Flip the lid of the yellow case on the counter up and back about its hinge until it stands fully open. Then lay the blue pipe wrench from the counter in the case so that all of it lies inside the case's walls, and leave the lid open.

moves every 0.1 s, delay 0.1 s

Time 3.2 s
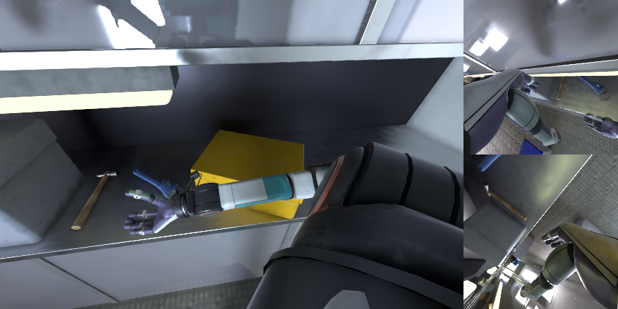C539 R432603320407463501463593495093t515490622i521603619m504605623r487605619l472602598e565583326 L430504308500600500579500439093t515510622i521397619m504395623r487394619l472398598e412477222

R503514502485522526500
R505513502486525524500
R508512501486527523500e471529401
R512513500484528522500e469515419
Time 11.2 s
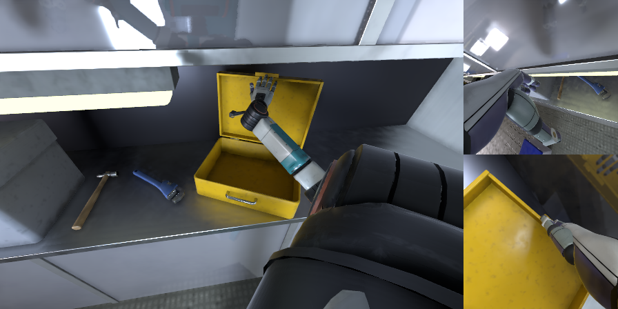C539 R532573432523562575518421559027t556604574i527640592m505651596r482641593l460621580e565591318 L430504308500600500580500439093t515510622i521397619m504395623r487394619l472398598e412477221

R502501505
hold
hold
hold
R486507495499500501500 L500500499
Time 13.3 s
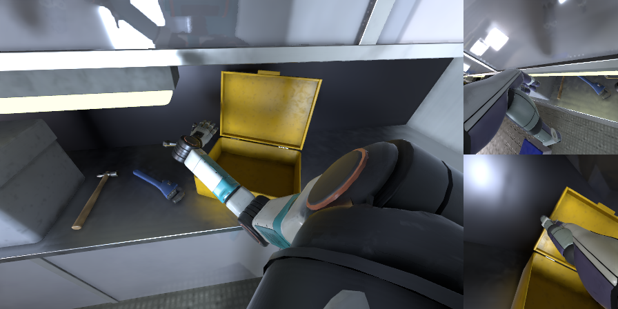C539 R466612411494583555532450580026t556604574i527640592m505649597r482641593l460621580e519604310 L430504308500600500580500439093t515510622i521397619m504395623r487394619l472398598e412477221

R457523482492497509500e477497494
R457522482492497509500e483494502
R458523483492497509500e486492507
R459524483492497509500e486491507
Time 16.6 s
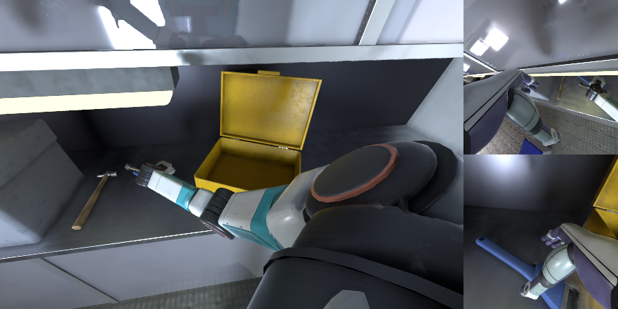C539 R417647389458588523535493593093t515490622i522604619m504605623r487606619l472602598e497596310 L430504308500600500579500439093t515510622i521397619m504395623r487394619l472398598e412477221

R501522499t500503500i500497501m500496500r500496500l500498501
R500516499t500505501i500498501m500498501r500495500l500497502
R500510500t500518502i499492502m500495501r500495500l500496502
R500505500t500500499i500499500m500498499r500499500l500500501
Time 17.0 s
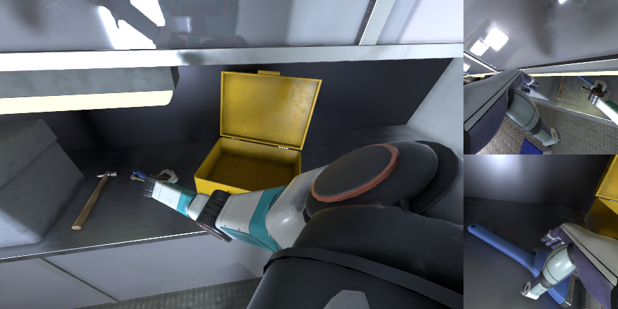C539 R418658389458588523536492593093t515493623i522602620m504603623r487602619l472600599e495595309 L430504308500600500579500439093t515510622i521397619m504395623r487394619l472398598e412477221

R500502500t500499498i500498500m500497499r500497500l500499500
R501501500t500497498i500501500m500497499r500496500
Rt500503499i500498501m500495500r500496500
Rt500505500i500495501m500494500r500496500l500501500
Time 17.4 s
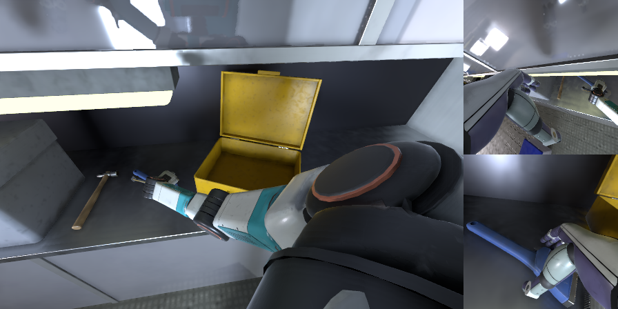C539 R418659389458588523536492593087t515497622i521599620m504600623r488599619l472598600e493595309 L430504308500600500579500439093t515510622i521397619m504395623r487394619l472398598e412477221

Rt500505500i500498500m500494500r500495500l500501500
Rt500505500i500498500m500494500r500495500
Ri500498501m500495500r500495500l500498501
Rt500504500i500494502m500495500r500495500l500497501
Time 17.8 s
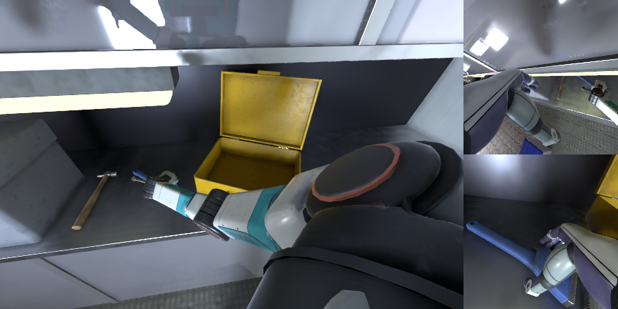C539 R418659389458588523536492593076t515503622i521595621m504592623r488592619l472599600e493595309 L430504308500600500579500439093t515510622i521397619m504395623r487394619l472398598e412477221

Rt500499500i500491501m500499500r500495500
Rt500510500i500487501m500497500r500494500l500497501
Rt501530497i499479501m500492500l500496502
Rt503548489i499471500m500486499r500498500l501493503
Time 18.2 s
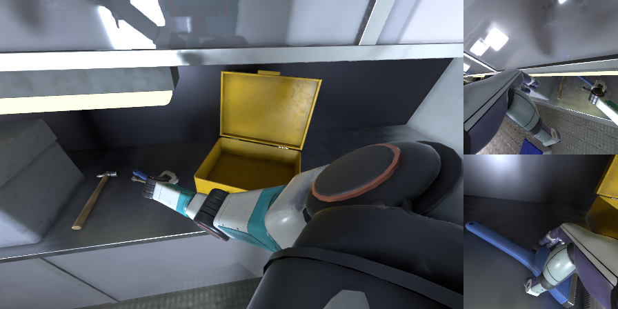C539 R418659389458588523536492593072t515503622i521591622m504589623r488586619l472595601e493595309 L430504308500600500579500439093t515510622i521397619m504395623r487394619l472398598e412477221

Rt503550486i499469499m500486498r500493500l501492503
Rt504550485i499467498m500485498l501492503
Rm501484498l500494502
Rt503549485i500466498l500501500
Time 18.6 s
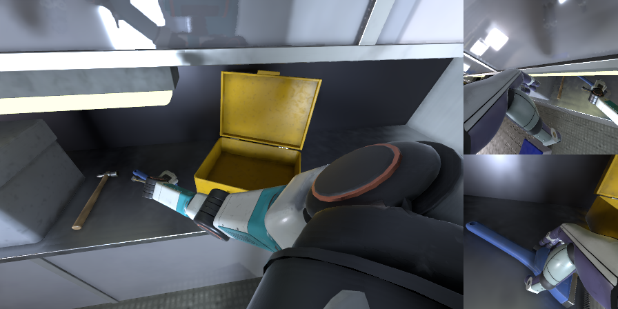C539 R418659389458588523536492593069t516506622i521591622m504588623r487585620l472587605e493595309 L430504308500600500579500439093t515510622i521397619m504395623r487394619l472398598e412477222

Rl500499500
hold
R500498500
R500491500500500500500l500502499
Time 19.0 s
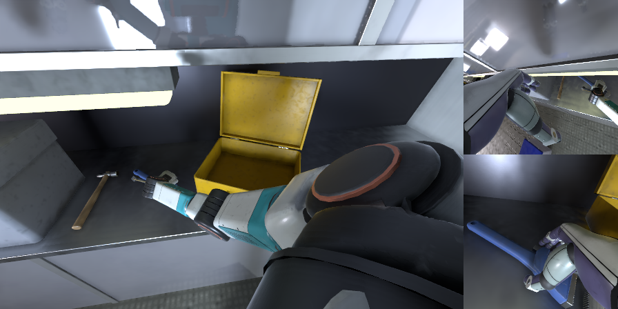C539 R418659389458588523536493593068t517506623i521591622m504588623r487585620l472585605e494595309 L430504308500600500579500439093t515510622i521397619m504395623r487394619l472398598e412477222

R500480500
R502464501t502550484i499467498l500503499 L501499499
R507452500i499468498l500505499
R513448500e522507505
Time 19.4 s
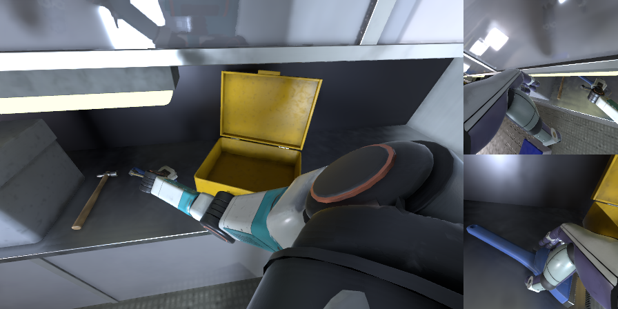C539 R419650389459588523536493593068t514506623i521590622m504588623r487585620l472588604e497597309 L430504308500600500579500439093t515510622i521397619m504395623r487394619l472398598e413477221

R516448501e522505508
R520449502t506550484l500499500
R524451502
R529453503
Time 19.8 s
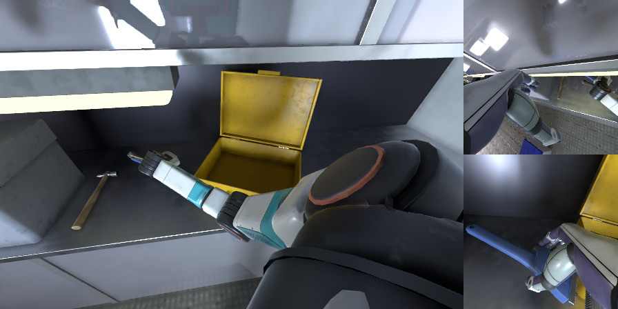C539 R427628389459588523536493593068t513506623i521590622m504588623r487585620l472591604e507600311 L430504308500600500580500439093t515510622i521397619m504395623r487394619l472398598e413477221

R533456503l500503499
R538460504500499500500
R540463504500497500500e533499511
R543467504500497500500e537498511
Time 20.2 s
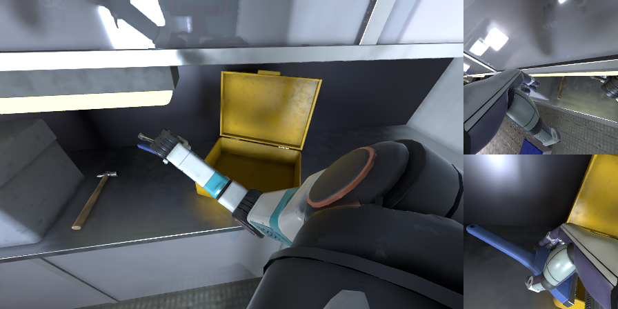C539 R442612390458588522535493594068t514506623i521590622m504588623r487585620l472593603e517601314 L430504308500600500579500439093t515510622i521397619m504395623r487394619l472398598e413477221

R546471504501497501500e538497508
R548475505501497501500e540497505
R550479505500497500500e541496504
R551483505500497500500e542495501
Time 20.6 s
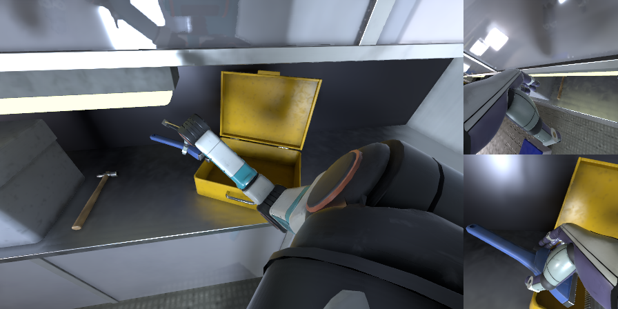C539 R461601392457588520530493595068t514506623i521590622m504588623r487585620l472593603e534600317 L430504308500600500579500439093t515510622i521397619m504395623r487394619l472398598e412477221

R551487504500497500500e543495497
R552491504500497500500e543495493
R552495504500497500500e542495489
R552498505500498500500e539496485
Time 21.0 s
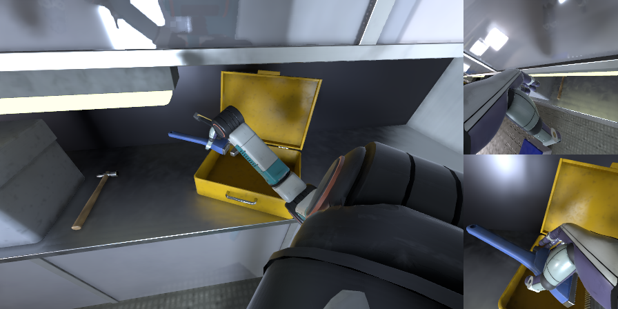C539 R484598394456588518525493597068t514506623i521590622m504588623r487585620l472593603e553598315 L430504308500600500579500439093t515510622i521397619m504395623r487394619l472398598e412477221

R551502504501498500500e536496482
R550507504501497500500t507550484m500485498l500499500e534496479
R549512504500497500500e530497478
R548517504500498500500t506550483l500501500e526498477
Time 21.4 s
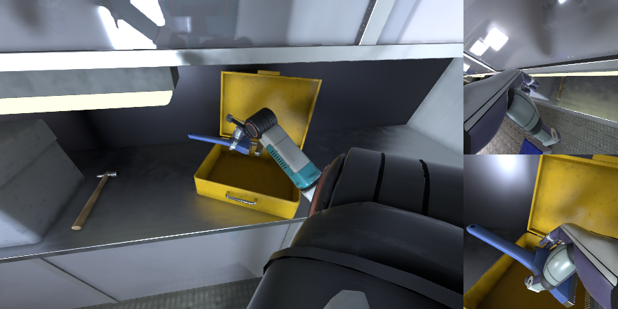C539 R506601396455588516520493598068t515506623i521590622m504588623r487585620l473593603e569596307 L430504308500600500579500439093t515510622i521397619m504395623r487394619l472398598e412477221

R545522503500498499500l499503499e522498477
R540528502500498499500e518498478
R534531502500498500500l500499500
R525528501500498500500
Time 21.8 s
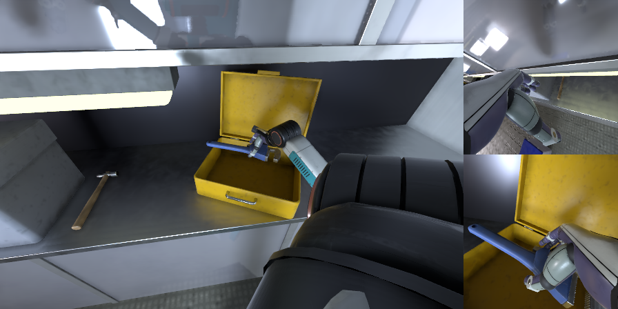C539 R525613398455588514517493598068t515506623i520590622m503588623r487585620l472595602e579596297 L430504308500600500579500439093t515510622i521397619m504395623r487394619l472398598e412477221

R516521500
R507511500l500503499
R502502499
hold
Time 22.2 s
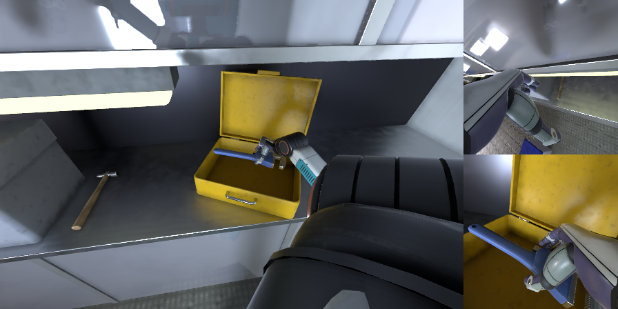C539 R531622399455588513515493599068t515506623i520590622m503588623r487585620l472595602e581596293 L430504308500600500579500439093t515510622i521397619m504395623r487394619l472398598e412477221

Rl500499500
hold
hold
R500496498t504550484l500503499
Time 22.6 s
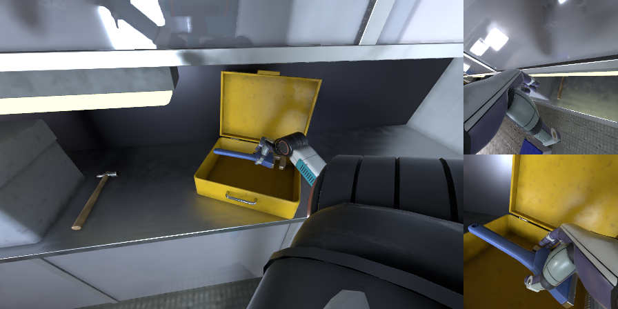C539 R531622398455588513515493599068t515506623i520590622m503588623r487585620l472595601e581596293 L430504308500600500579500439093t515510622i521397619m504395623r487394619l472398598e412477221

R499496498500499501500
hold
Rl500499500
hold
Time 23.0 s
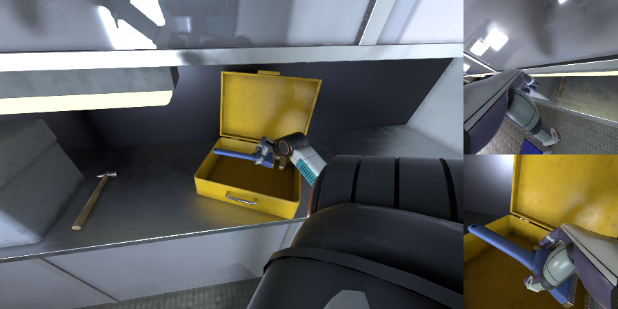C539 R530622398454588513515493599068t515506623i520590622m503588623r487585620l472598600e581596293 L430504308500600500579500439093t515510622i521397619m504395623r487394619l472398598e412477221

hold
R507509500t503550484l499503499
R512523501501500500500
R512534501
